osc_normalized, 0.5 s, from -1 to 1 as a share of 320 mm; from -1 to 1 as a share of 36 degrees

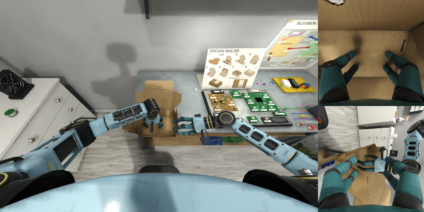R 335 -102 142, 2 88 -47, 1 47 88, 60, tips 19 -38 131, 19 38 131, -19 38 131, -19 -40 131. L 412 36 18, 5 0 -100, 3 100 0, 63, tips 19 39 131, 19 -41 131, -19 -38 131, -19 38 131. Base. Head 0 56. Camera 121 -2 668, 56 0 -83, 0 -100 0

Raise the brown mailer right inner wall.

[0.003, 0.039, 0.000, 0.000, 0.000, 0.000, -0.07, 0.000, 0.000, 0.000, 0.000, 0.000, 0.000, 0.000, 0.000, 0.000, 0.000, 0.004, 0.000, 0.000, 0.000, 0.000, 0.000, 0.000, 0.000, -0.24, 0.000, -0.004, -0.003, 0.000, 0.006, 0.002, 0.000, 0.000, 0.000, 0.000, 0.000, 0.000, 0.000, 0.000, 0.000, 0.000, 0.000]
